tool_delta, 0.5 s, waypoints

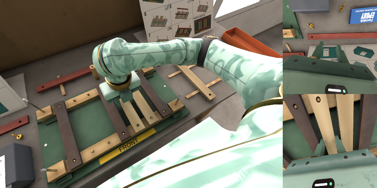R -61 421 221, 0 100 1, 87 0 50, 33. L -515 329 105, 0 100 -1, -97 0 -26, 42. Base. Head -30 59. Camera 1286, 0 86 52, 100 0 0

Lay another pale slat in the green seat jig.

R500501502501499500515 L503515511500500521500 B500500500
